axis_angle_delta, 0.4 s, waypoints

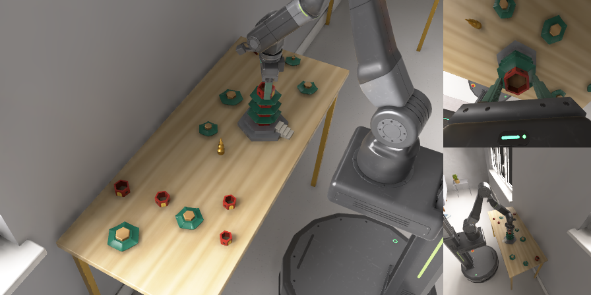R 469 -117 865, 1 1 -100, 48 -88 0, 64. Base. Camera 59 966 1852, 31 -60 -74, -89 -47 0

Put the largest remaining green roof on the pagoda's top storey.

position: 0.1 0.4 1.9; rotation: 0.05 0.05 -1.00 0.3
